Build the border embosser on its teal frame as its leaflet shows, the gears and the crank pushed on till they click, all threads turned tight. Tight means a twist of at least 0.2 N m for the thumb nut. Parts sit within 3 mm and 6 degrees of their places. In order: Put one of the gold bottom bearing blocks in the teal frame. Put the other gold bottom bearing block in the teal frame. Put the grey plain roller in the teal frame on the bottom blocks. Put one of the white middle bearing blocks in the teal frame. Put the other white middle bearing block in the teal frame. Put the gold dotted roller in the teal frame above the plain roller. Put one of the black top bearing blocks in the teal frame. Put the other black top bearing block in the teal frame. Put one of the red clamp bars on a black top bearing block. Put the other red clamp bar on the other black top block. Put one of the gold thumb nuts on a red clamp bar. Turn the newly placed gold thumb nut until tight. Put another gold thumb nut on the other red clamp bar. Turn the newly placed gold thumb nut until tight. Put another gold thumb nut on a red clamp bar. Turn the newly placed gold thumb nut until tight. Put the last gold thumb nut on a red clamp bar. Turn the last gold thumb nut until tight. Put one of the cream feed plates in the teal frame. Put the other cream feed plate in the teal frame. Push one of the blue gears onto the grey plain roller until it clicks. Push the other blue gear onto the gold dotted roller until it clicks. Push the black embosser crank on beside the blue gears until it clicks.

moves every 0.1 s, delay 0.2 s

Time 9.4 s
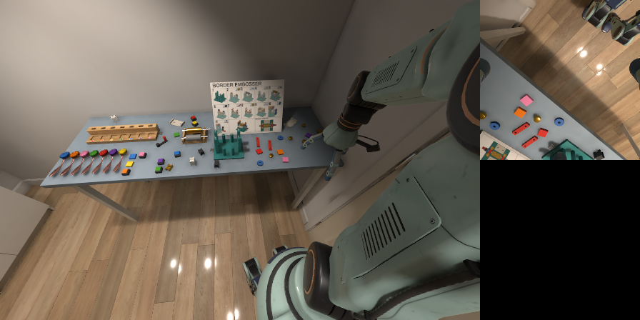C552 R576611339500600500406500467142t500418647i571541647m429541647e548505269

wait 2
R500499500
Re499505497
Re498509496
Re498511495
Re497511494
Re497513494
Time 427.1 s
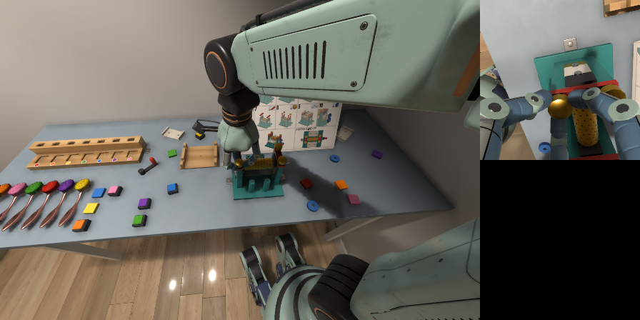C552 R499589318501600499583500556019t500483646i515509646m484508647e553504254

R499500501501559500500
R499500501501559500500
R499500501501554499500
R500500501500534499500
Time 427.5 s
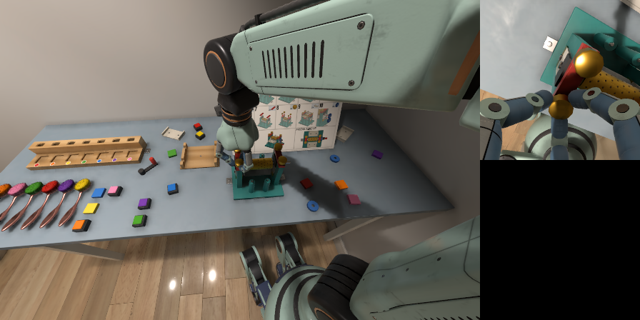C552 R499589318501600499598499481019t500483646i515510647m484509647e553504255

R500499500500512500500
hold
hold
hold
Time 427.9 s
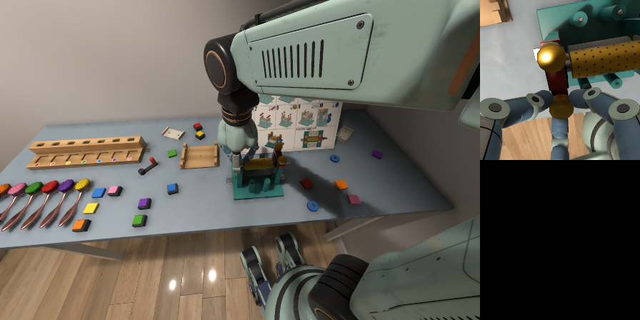C552 R499589318501600498582498443019t500484646i516510647m485509647e553504255

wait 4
Rt500506497i491495496m510495495
Rt500501500i499500500m501500500
Rt500498500i502501500m498501500
Rt500496500i503502500m496502500
Rt500494499i505502499m495503499
Rt500494500
Ri502501500
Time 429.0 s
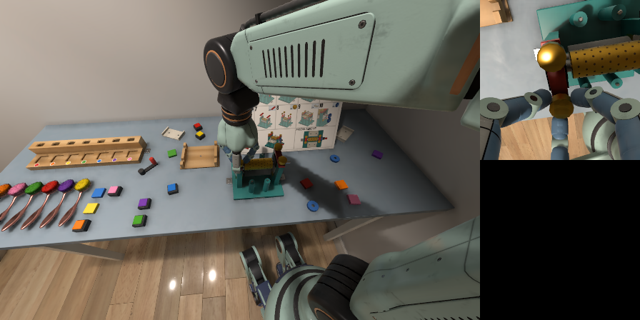C552 R499589318501600498582498443027t500479646i519512647m481511647e553504255

Rt500499501
R500500500500487500500
R500500500500463501500
R500500500500447501500
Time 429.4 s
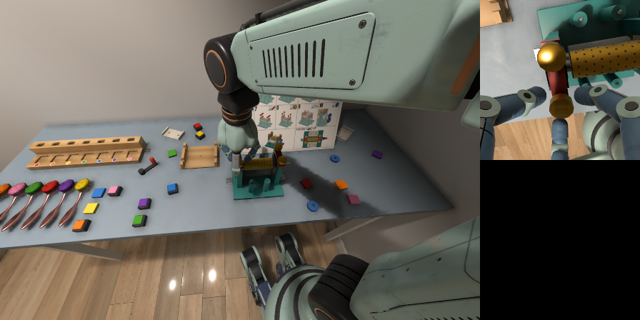C552 R499589318501600498583498445033t500476647i521513647m478512646e553504255

R500500500499442500500
R500500500499441500500
R500500500499440501500
R500500500499441501500
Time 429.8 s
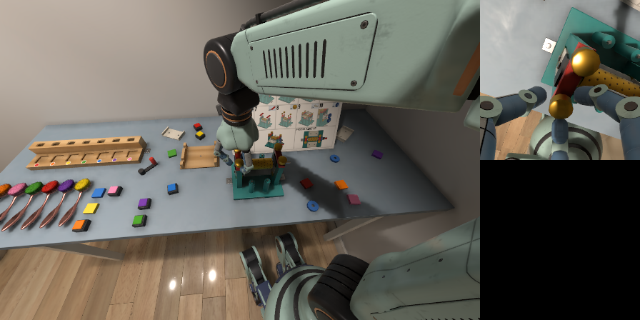C552 R499589318501600499595499530033t500476647i521513647m478513646e553504255

R500500500499441501500
R499500500499440501500
R500500500500440501500
R500500500500441501500
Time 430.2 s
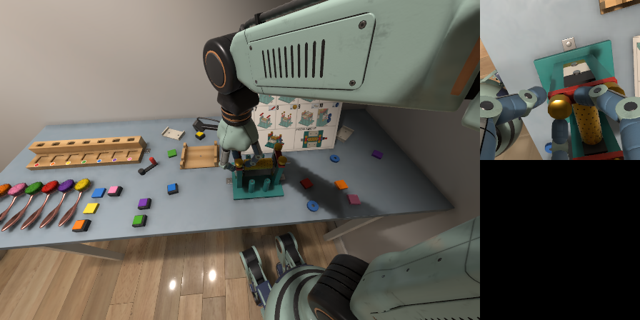C552 R499589318501600499546501589033t500476647i521513647m478513646e553504254

R500500500499441500500
R500500500499440500500
R500500500499442500500
R500500500499441501500
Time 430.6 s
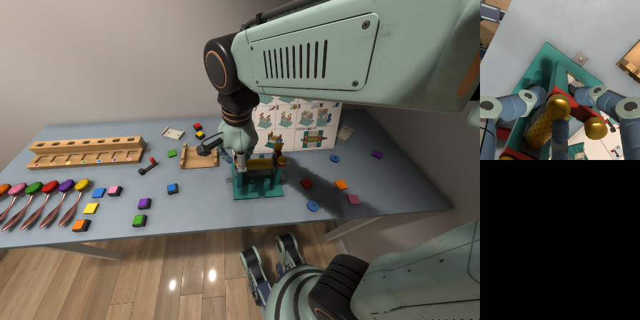C552 R499589318501600499450501587033t500476647i521513647m478513646e554504254

R500500500499440501500
R500500500500441500500
R500500500500441500500m500500501
R500500500499441501500
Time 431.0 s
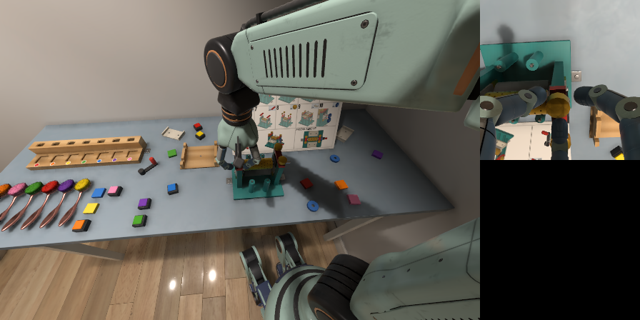C552 R499589318501600499401501515033t500476647i521513647m478512646e554504254

R500500500499440501500
R500500500500441500500
R500500500500441500500
R500500500499442500500
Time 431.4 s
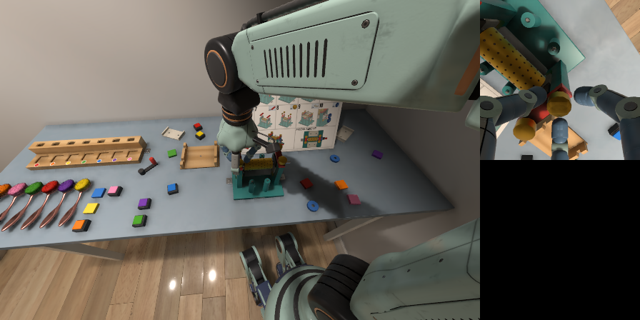C552 R499589318501600499426500433033t500476647i521513647m478512647e554504254

R500500500499441501500
R500500500499441501500
R500500500500441501500
R500500500500454500500t500506500i495497500m505497500
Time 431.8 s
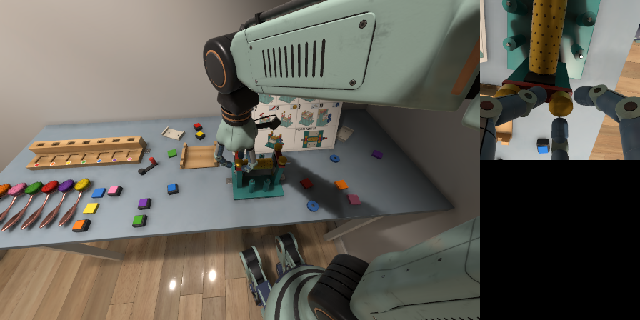C552 R499589318501600498505498400033t500476647i521513647m478512647e553504254

R500500500500478500500
Rt500506500i495497500m506497500
Rt500506499i499499499m506497499
Rt500506499m506497499
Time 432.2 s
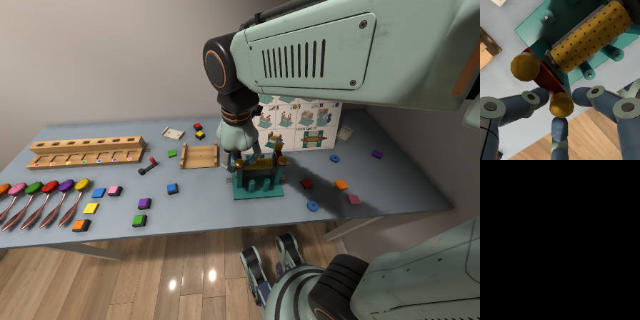C552 R499589318501600499546499411024t500481647i518511647m483510647e553504254

Rt500503499i496497498m504498498
Rt500506497i489493496m508495496
Rt500509495i485491493m512493493
R500500500500514500500
R500500500500537500500
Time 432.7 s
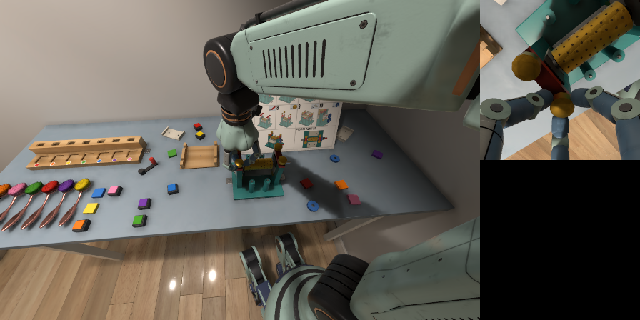C552 R499589318501600499546499411020t500483647i517510647m485509647e553504254

R500500500501553499500
R500500500501559499500t500510496i486492493m512493494
R500500500500560500500t500511495i484492492m513492493
R500500499500558500500t500513494i482491491m515491492
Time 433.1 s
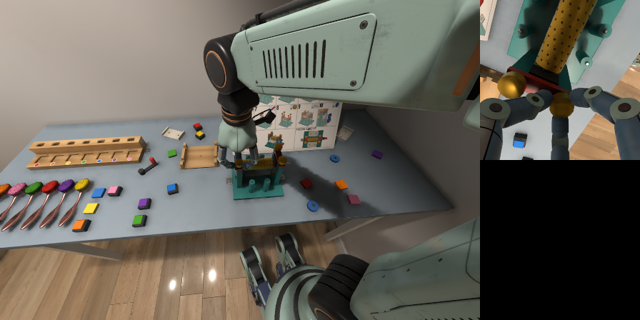C552 R499589318501600499477499403019t500483646i517509647m486508646e553504254

R500500499501558499500t500514493i481491490m515491491
R499500499501559499500
R499500499500559500500
R499500499500559500500
